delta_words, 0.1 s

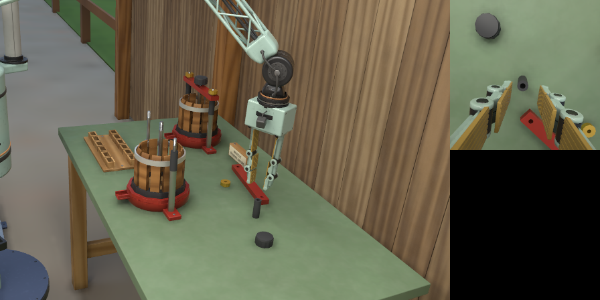R 170 697 1394, -3 100 0, -84 -3 55, 44. Base. Camera 832, 4 40 91, 100 -9 0

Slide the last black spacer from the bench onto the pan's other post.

R right 4 down 30 tipright 2 B500500500
